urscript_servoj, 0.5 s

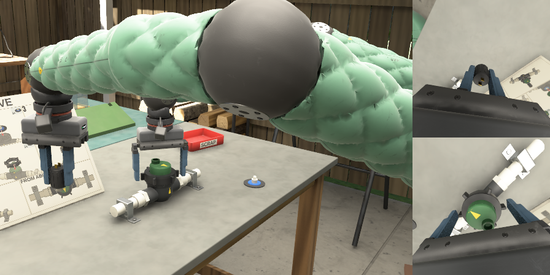R joints 110 -5 -111 73 -63 75 104, 778 299 76, 0 0 -100, 54 84 0, 110. L joints -31 121 24 92 116 -79 136, 749 615 168, 0 0 -100, 85 52 0, 30. Torso joints 530. Camera 37 1082 511, 58 -76 -30, -79 -61 3
servoj([1.9231, -0.0938, -1.9384, 1.2707, -1.1066, 1.3122, 1.8118]) # right
rq_move(0) # right
servoj([-0.5459, 2.1155, 0.4260, 1.6035, 2.0243, -1.3774, 2.3696]) # left
rq_move(186) # left
set_torso([0.530])

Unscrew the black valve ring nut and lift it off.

servoj([1.9617, -0.1099, -1.9953, 1.2702, -1.0409, 1.2717, 2.3436]) # right
rq_move(218) # left
